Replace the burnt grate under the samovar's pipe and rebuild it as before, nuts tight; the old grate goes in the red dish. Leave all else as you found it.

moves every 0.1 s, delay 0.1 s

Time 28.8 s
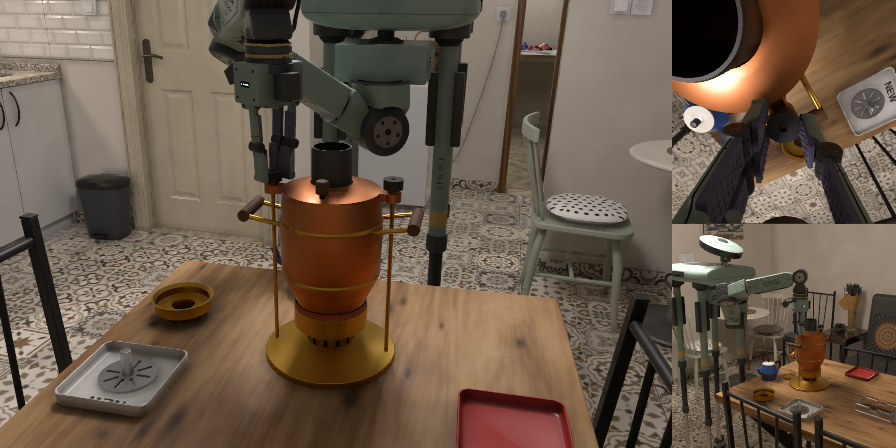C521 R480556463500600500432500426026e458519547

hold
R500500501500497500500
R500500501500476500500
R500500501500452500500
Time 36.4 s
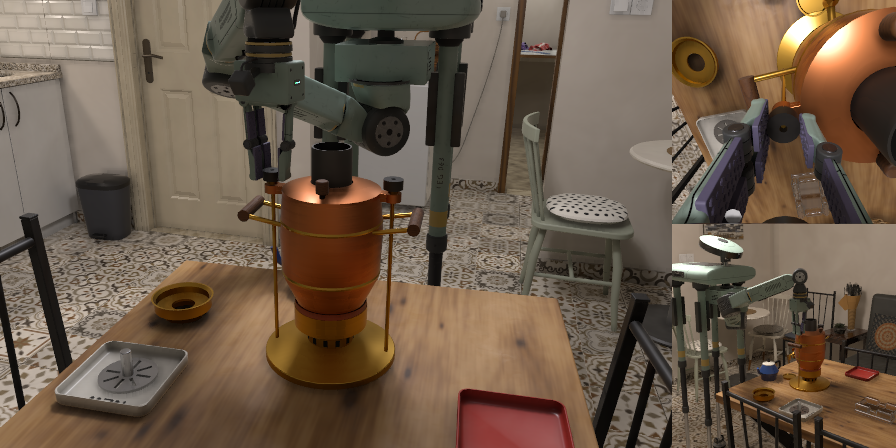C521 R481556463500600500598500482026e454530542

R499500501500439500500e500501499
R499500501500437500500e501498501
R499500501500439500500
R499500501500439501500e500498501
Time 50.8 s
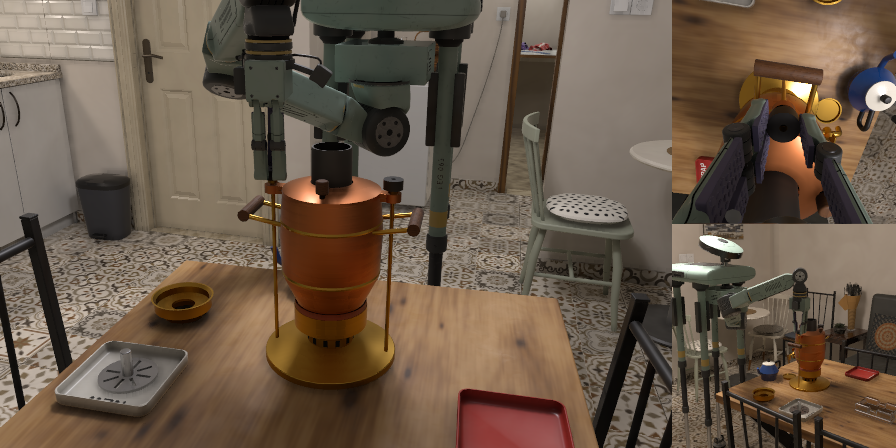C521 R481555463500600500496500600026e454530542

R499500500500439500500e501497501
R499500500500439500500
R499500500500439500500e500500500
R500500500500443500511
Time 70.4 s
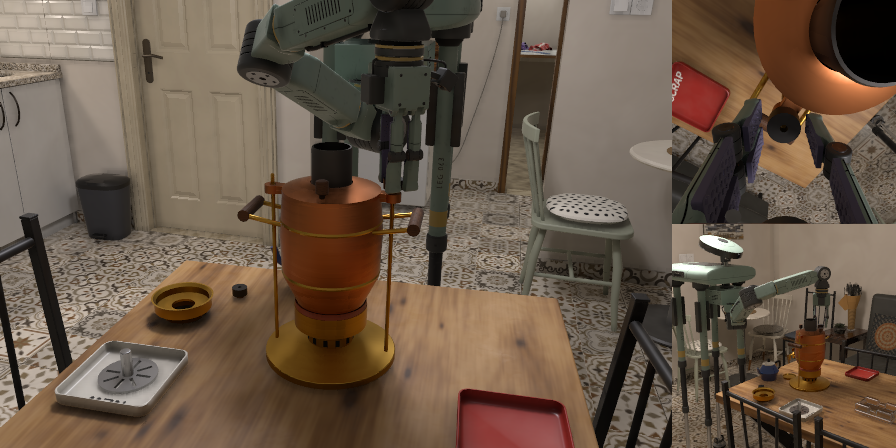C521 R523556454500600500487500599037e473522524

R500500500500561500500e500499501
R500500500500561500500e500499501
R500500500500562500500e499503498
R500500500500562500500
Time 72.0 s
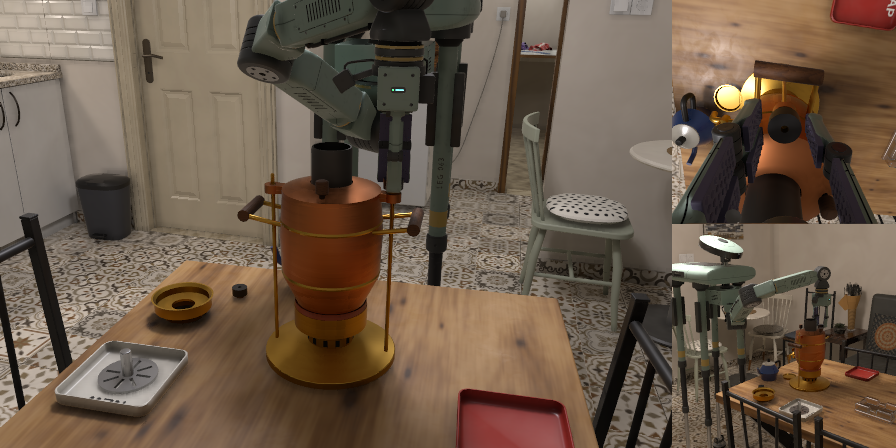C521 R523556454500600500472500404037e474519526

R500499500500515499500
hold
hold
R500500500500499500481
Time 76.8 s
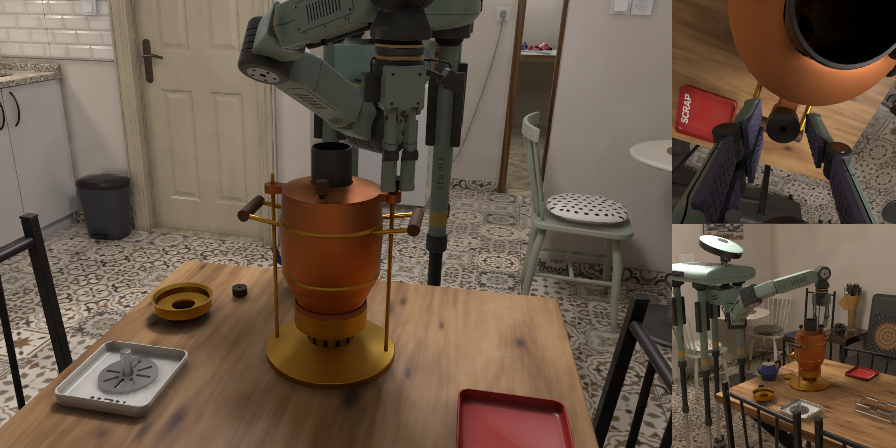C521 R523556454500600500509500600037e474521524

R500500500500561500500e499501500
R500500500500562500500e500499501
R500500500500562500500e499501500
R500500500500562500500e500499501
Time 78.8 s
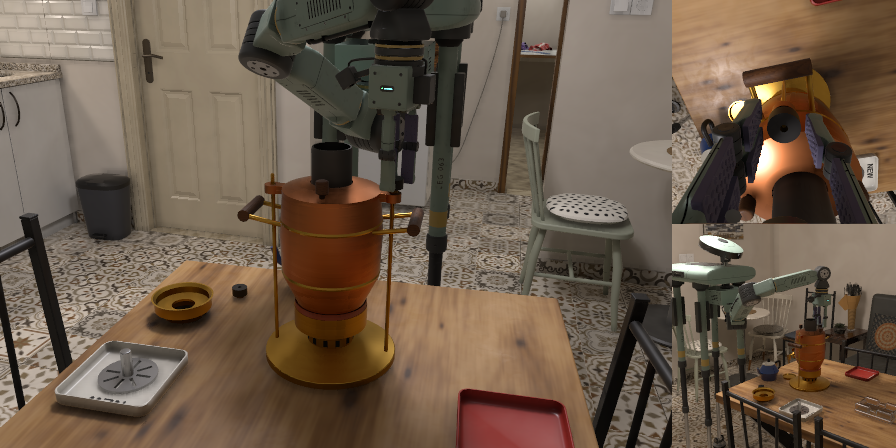C521 R523556454500600500460500408036e474519526

hold
hold
hold
hold
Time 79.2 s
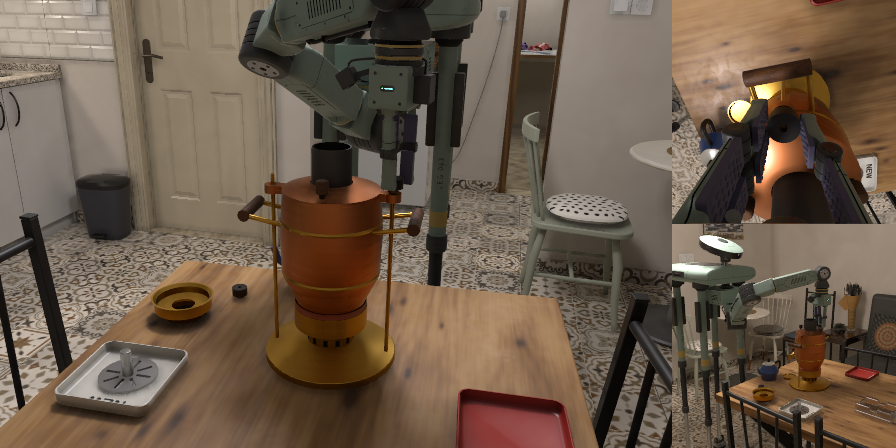C521 R523556453500600500460500408026e474519526

R500500500500496500500
R500500500500476500500
R500500500500453500500
R500500500500440500500
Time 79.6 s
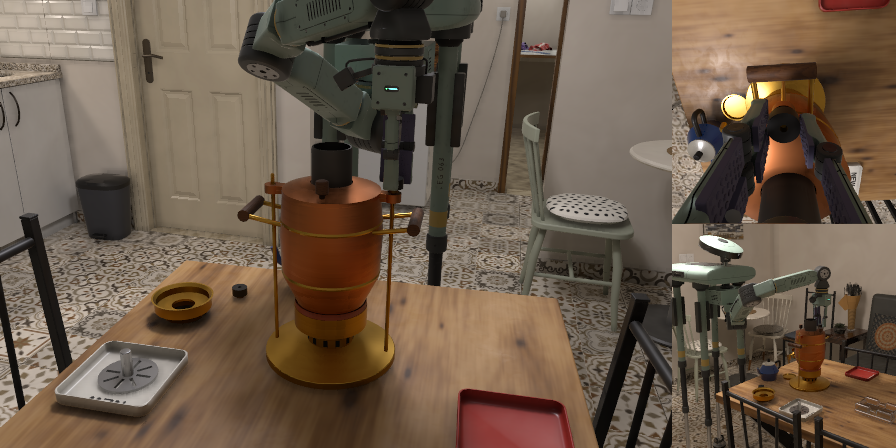C521 R523556453500600500483500401026e474520525

R500500500500439500500
R500500501500439500500e497518490
R500500501500440500500
R500500501501437500500
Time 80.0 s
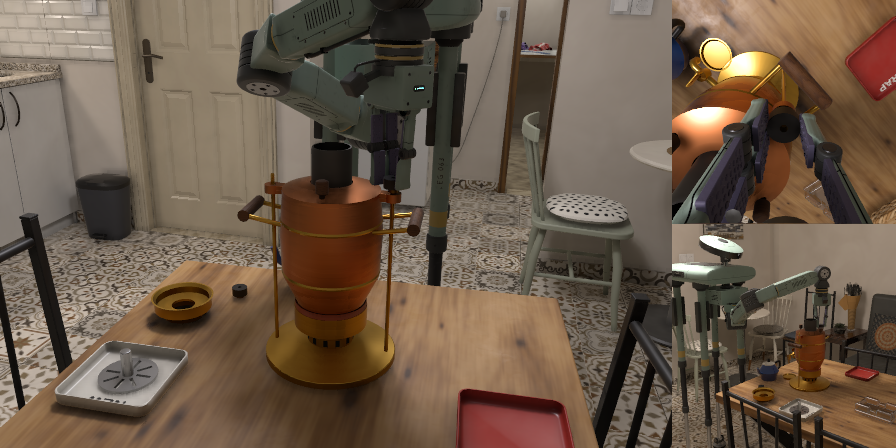C521 R523556453500600499574500433026e473528520

R500500501501439500500e500506496
R500500501500439500500e500501499
R499500501500438500500e500501499
R499500501500438500500e500499501
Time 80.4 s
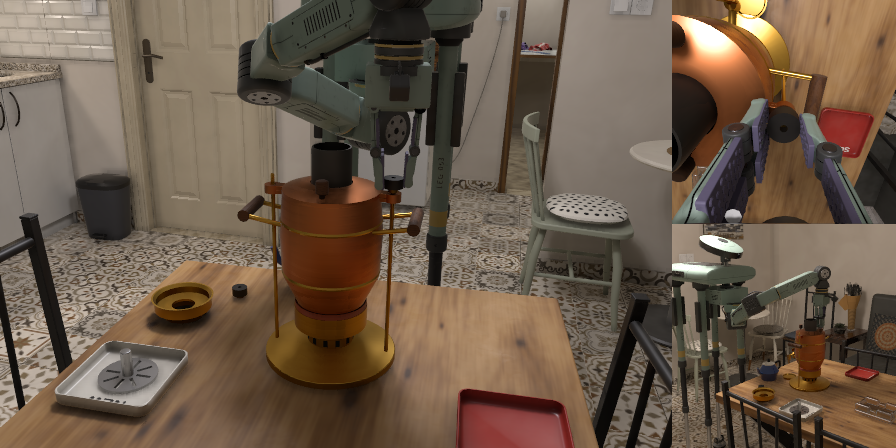C521 R524556453500600500599500515026e472530519

R499500501500438500500
R499500500500438500500e500498501
R499500500500439500500
R499500500500439500500e500498501
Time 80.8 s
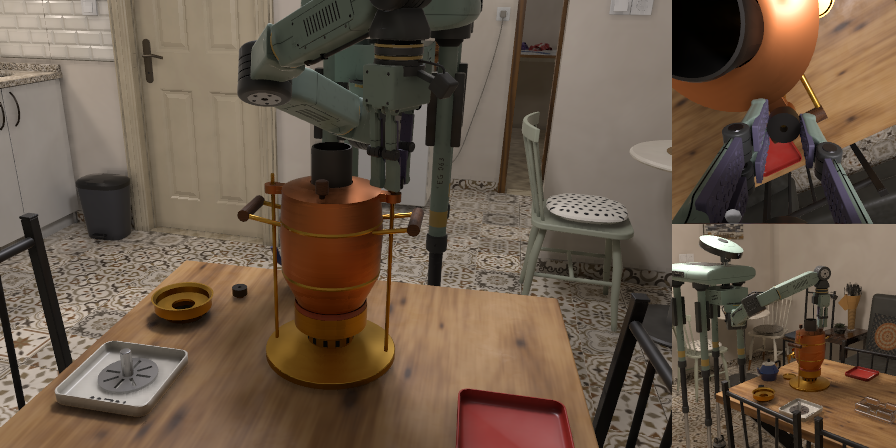C521 R524556453500600500559500581026e473530519

R499500500500439500500e500497502
R499500500500438500500
R499500500500439500500e500499501
R499500500499439500500
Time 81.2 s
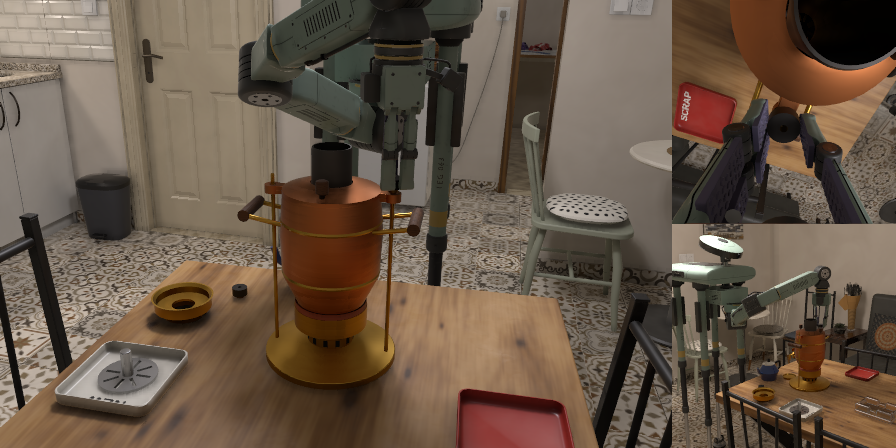C521 R523556454500600500474500597026e473531519

R499500500499439500500e499498502
R499500500499437500500e499498502
R500500500499438500500
R500500500500439500500e500499501
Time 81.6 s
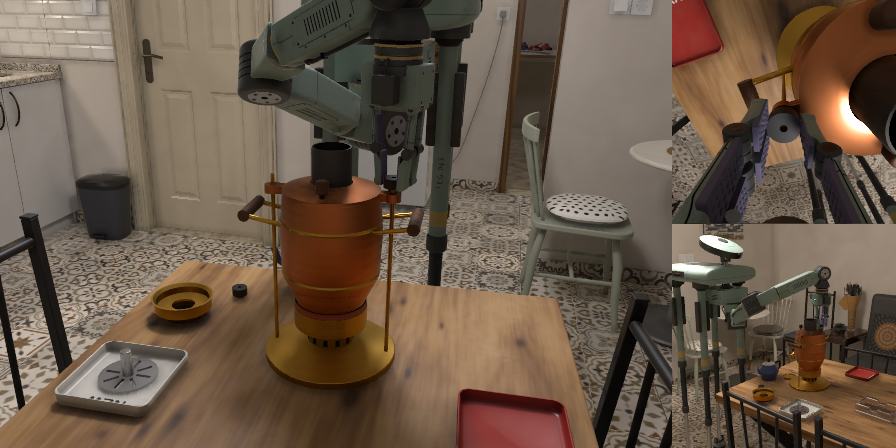C521 R523556454500600500409500541026e473530519

R500500500500442500511
R500500500500463500500
R500500500500485500500
hold
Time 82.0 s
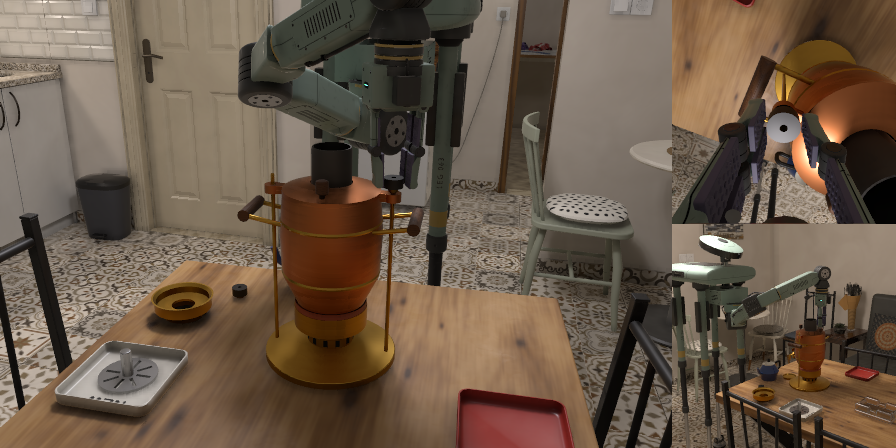C521 R523556453500600500403500475037e473531519

R500500500500504500500
R500500500500525500500
R500500500500548500500e500486508
R500499500500560500500
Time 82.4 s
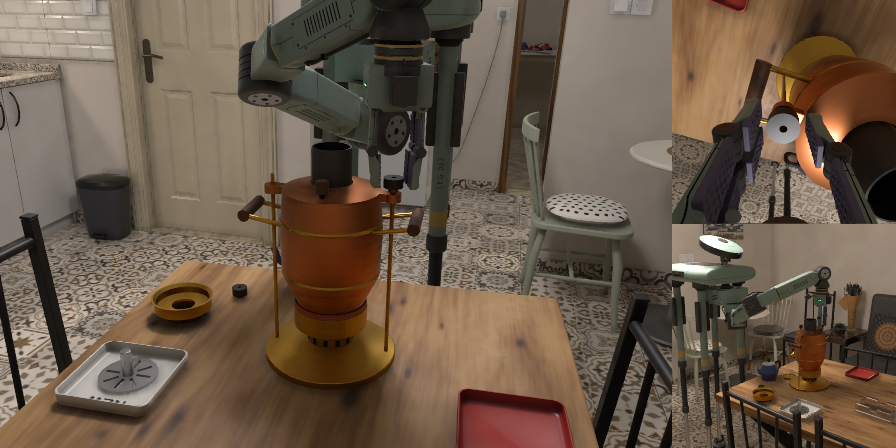C521 R523556453500600500400500498037e473531519

R500500500500562500500
R499500500500562500500
R500500500500561500500
R500499500500561500500e501492505
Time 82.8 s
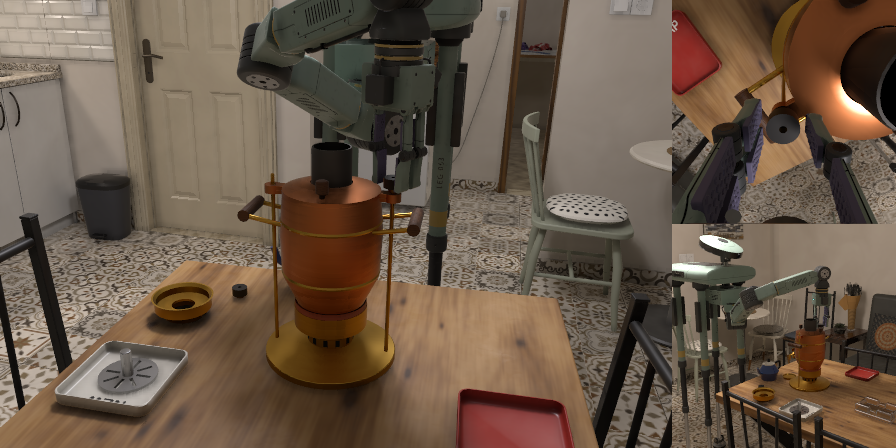C521 R523556453500600500445500583037e474522524

R500500500500562500500
R500500500500562499500e499500501
R500500500500562500500e500501501
R500500500500561500500e499503499
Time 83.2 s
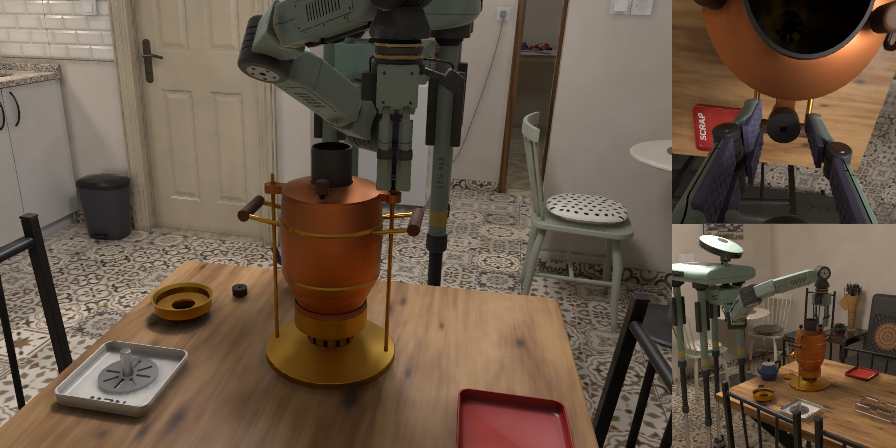C521 R523555454500600500521500598037e474521524

R500500500500560500500e500499500
R500500500500561500500e499503499
R500500500500563500500
R500501500500561500500e500501499
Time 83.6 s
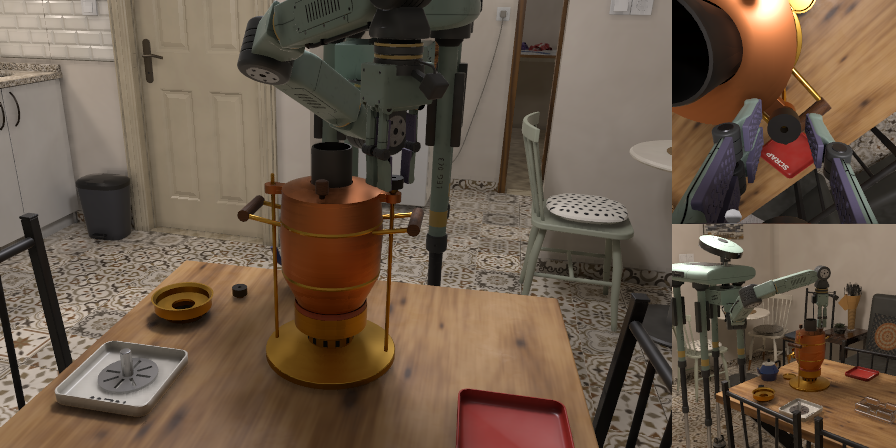C521 R523556453500600500594500535037e474521525

R500500500500561500500e500499500
R500500500500562500500e499503498
R500500500500562500500
R500500500500561500500e500501499
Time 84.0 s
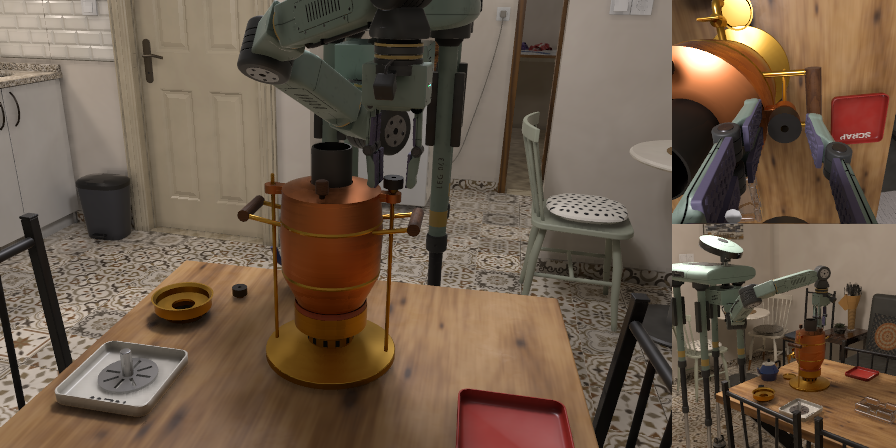C521 R523556454500600500586500448037e474521525

R500500500500561500500
R500500500500562500500e500503498
R499500500501562500500e500502499
R500500500500562499500e499504498
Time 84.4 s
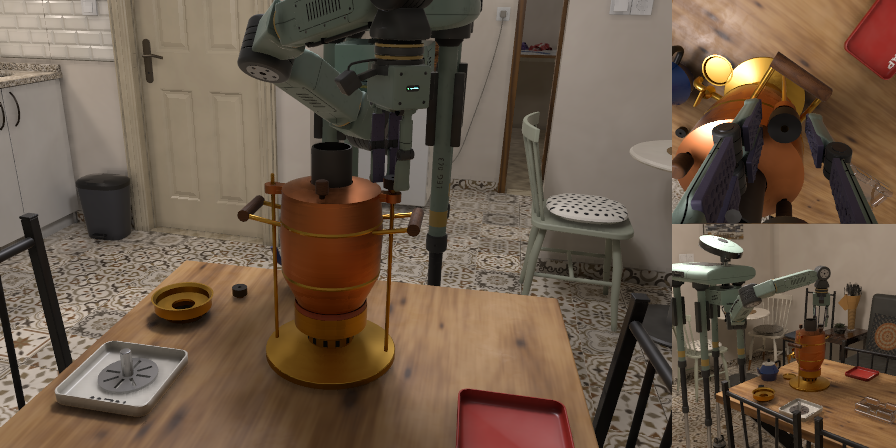C521 R523556454500600500515500401037e474521524

R500500500500558500500
R500500500500537500500
R500499500500514500500
R500500500
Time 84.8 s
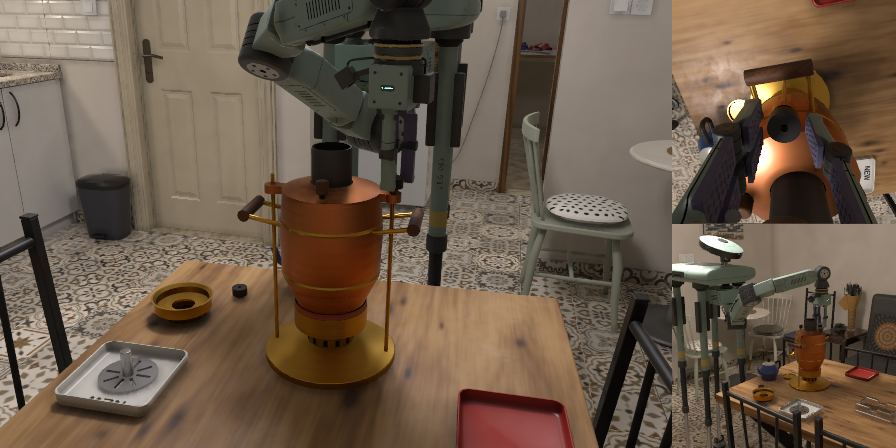C521 R523556454500600500460500408037e474519525

hold
R500500500500500500481
hold
hold
hold
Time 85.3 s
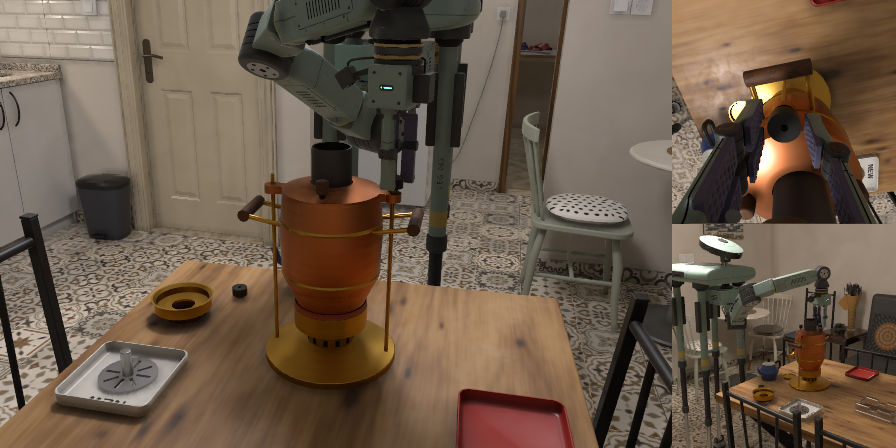C521 R523556454500600500459500409029e474519525

hold
hold
R500500500500495500500
R500500500500475500500
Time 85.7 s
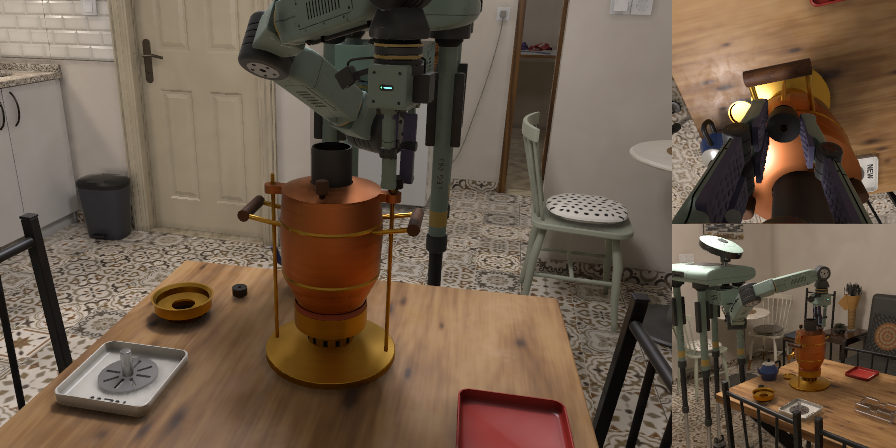C521 R523556453500600500460500408026e474520525

R500500500500453500500
R500500500500442500500e496518490
R500500501500438500500
R500500501500437500500
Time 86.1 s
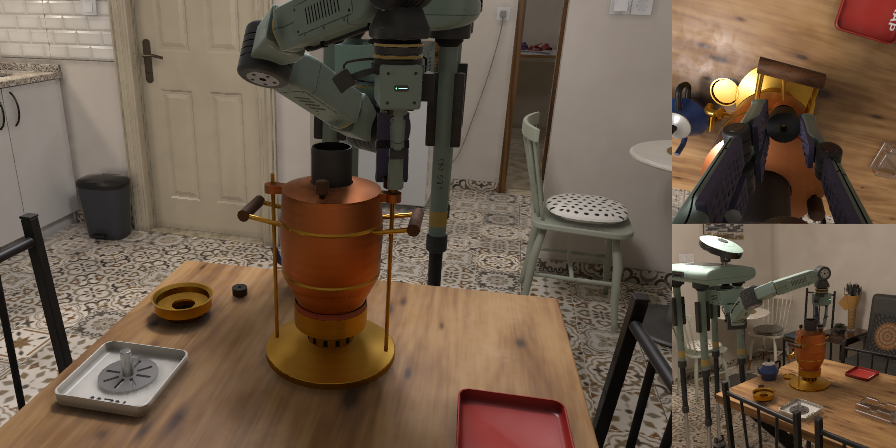C521 R523556453500600500514500401026e473524523

R500500501500439500500
R500500501500438500500
R500500501500438500500e499503499
R500500501500439500500
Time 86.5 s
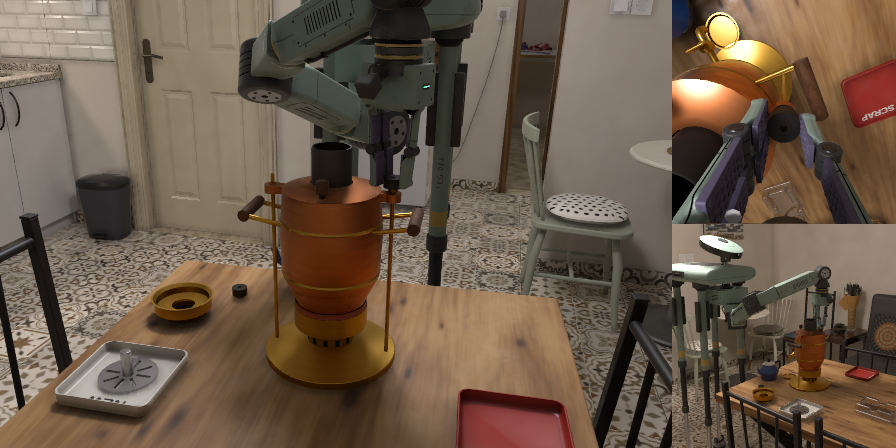C521 R523555453500600500592500461026e473530519

R500500501500439500500e499500501
R499500501500438500500e499500501
R499500501500439500500e499500501
R499500501500439500500e500498501
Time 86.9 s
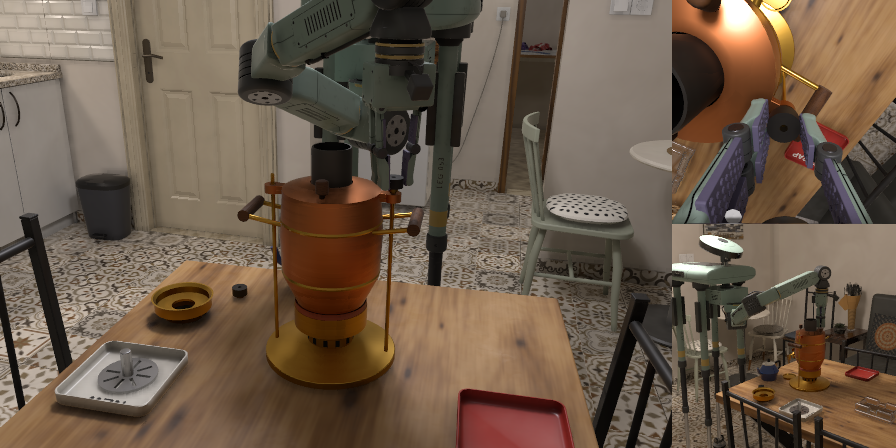C521 R524555453500600500588500547026e473530519

R499500501500438500500
R499500500500439500500e500499501
R499500500500438500500e500499501
R499500500500438500500e500498501
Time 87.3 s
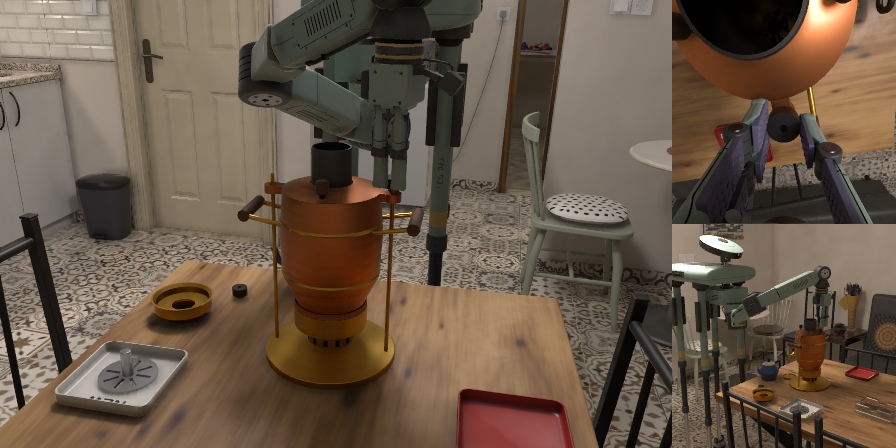C521 R524555453500600500519500598026e473530519

R499500500500437500500e500498501
R499500500500438500500
R499500500500439500500e500499500
R499500500500438500500
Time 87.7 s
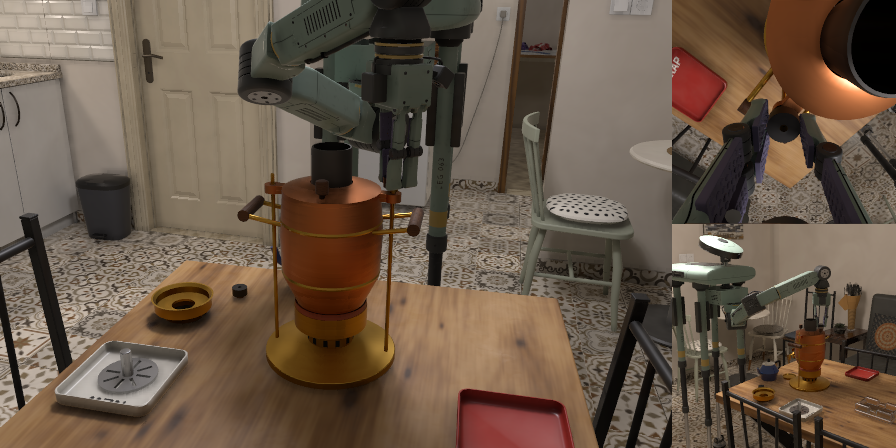C521 R523555454500600500435500576026e473530519

R499500500500438500500e500497501
R500500500500438500500e501497501
R500500500500442500511
R500500500500463500500
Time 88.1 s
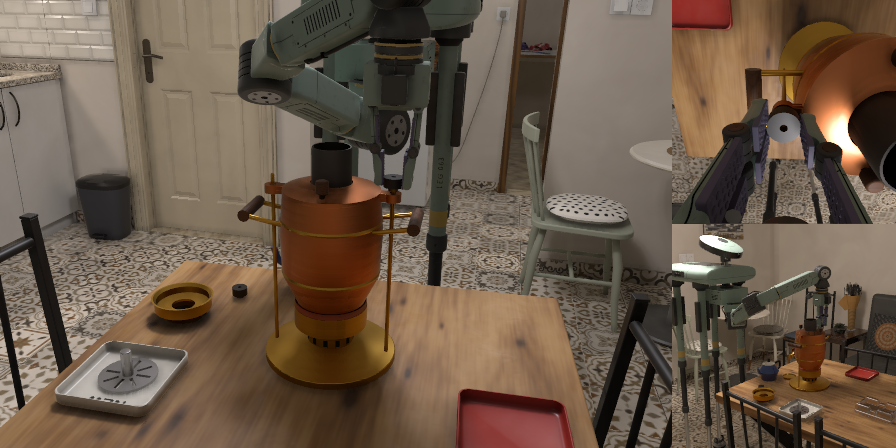C521 R523555454500600500400500497026e473530519

R500500500500485500500
hold
R500500500500504500500
R500500500500525500500
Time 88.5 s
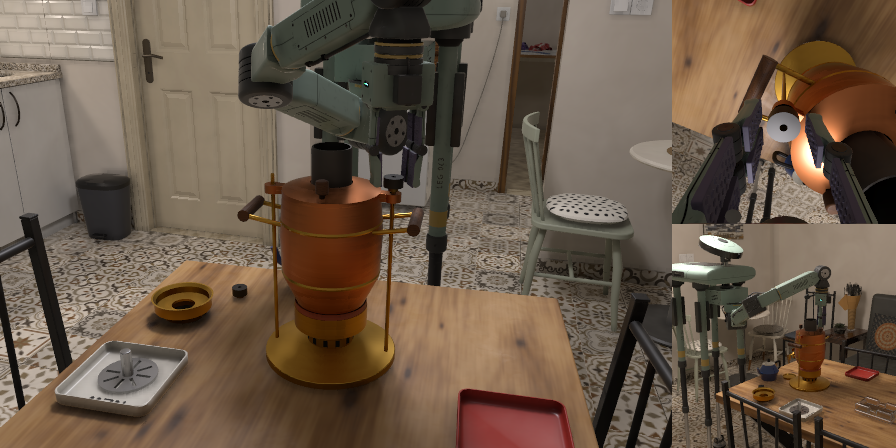C521 R523555454500600500403500475037e473531518

R500500500500548500500
R500500500500560500500
R500500500500562500500
R500500500500562500500
